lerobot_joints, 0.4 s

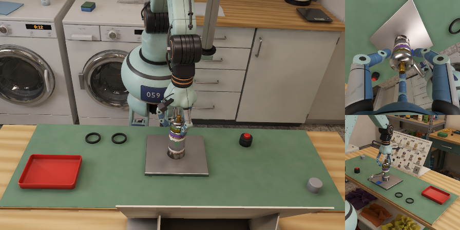R joints -8 19 110 -2 44 166, 434 63 150, -1 -1 -100, -92 -39 1, 58, tips 0 -37 147, 32 18 147, -32 18 146. Torso joints 280. Base. Camera 1175 -7 764, -79 5 -62, 3 100 5
{"j1.pos": -8.3, "j2.pos": 18.6, "j3.pos": 110.3, "j4.pos": -1.9, "j5.pos": 44.0, "j6.pos": 166.4, "grip.pos": 41, "thumb_x.pos": 0.0, "thumb_y.pos": -36.8, "thumb_z.pos": 146.6, "index_x.pos": 32.2, "index_y.pos": 18.2, "index_z.pos": 146.9, "middle_x.pos": -31.9, "middle_y.pos": 18.5, "middle_z.pos": 146.3, "t1.pos": 280.0, "forward.pos": 0.0, "left.pos": 0.0, "turn_left.pos": 0.0}

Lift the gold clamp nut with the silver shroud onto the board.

{"j1.pos": -8.3, "j2.pos": 18.5, "j3.pos": 110.3, "j4.pos": -2.0, "j5.pos": 44.0, "j6.pos": 163.9, "grip.pos": 23, "thumb_x.pos": 0.0, "thumb_y.pos": -32.3, "thumb_z.pos": 146.7, "index_x.pos": 23.5, "index_y.pos": 13.7, "index_z.pos": 146.8, "middle_x.pos": -25.0, "middle_y.pos": 15.0, "middle_z.pos": 146.3, "t1.pos": 280.0, "forward.pos": -0.1, "left.pos": 0.0, "turn_left.pos": 0.0}
